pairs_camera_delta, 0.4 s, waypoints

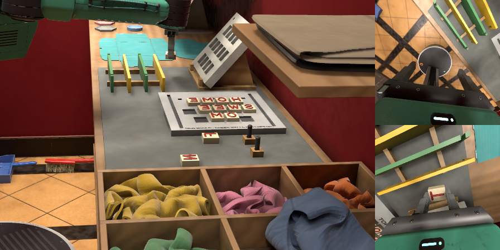R -57 -253 2114, -4 93 37, 0 -37 93, 41. L -377 -398 1936, -4 93 36, 73 28 -63, 110. Base. Camera 636, 4 -93 -37

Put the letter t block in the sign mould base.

R: position x=+12 y=+27 z=-68 rotation rx=-1.7 ry=+29.0 rz=+11.4 grip=-10 | L: position x=+0 y=+0 z=+0 rotation rx=+0.1 ry=+0.0 rz=+0.0 | base forward=+0 left=+0 turn_left=+0.0
